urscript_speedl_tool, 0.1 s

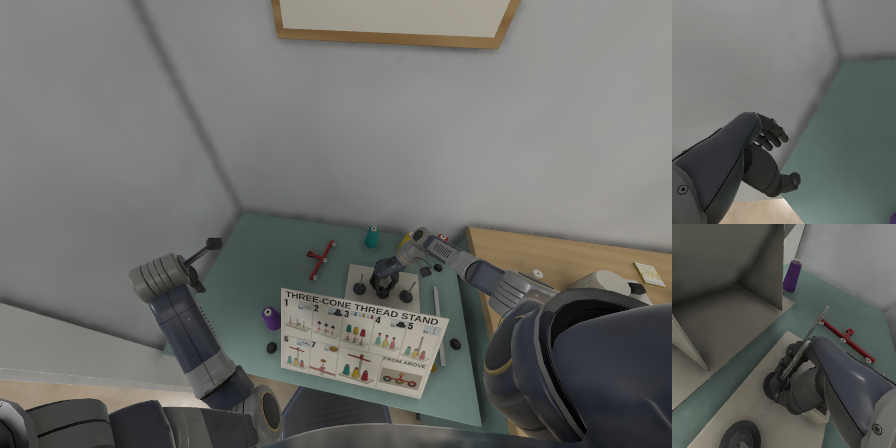R 171 779 319, 0 95 -32, -100 -1 -3, 18, tips 14 29 124, 23 61 125, 6 62 125, -10 43 56, -22 42 51. L -379 567 255, 0 100 0, 76 0 -65, 50, tips 15 -15 124, 21 -79 126, 4 -79 125, -12 -80 122, -27 -82 109. Base. Camera 824, 0 78 62, 100 0 0

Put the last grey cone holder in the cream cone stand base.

speedl(in_tool([0.000, 0.000, 0.000, 0.00, 0.00, 0.00]), a=5) # right
rq_move(247) # right
set_thumb([0.000, -0.040, 0.010]) # right
set_index([-0.002, 0.017, 0.011]) # right
set_middle([0.001, 0.018, 0.008]) # right
set_ring([0.000, 0.000, 0.000]) # right
set_little([0.000, 0.000, 0.000]) # right
speedl(in_tool([0.000, 0.000, 0.000, 0.00, 0.00, 0.00]), a=5) # left
rq_move(122) # left
set_thumb([0.000, 0.000, 0.000]) # left
set_index([0.000, 0.000, 0.000]) # left
set_middle([0.000, 0.000, 0.000]) # left
set_ring([0.000, 0.000, 0.000]) # left
set_little([0.000, 0.000, 0.000]) # left
set_base([0.000, 0.000, 0.00])
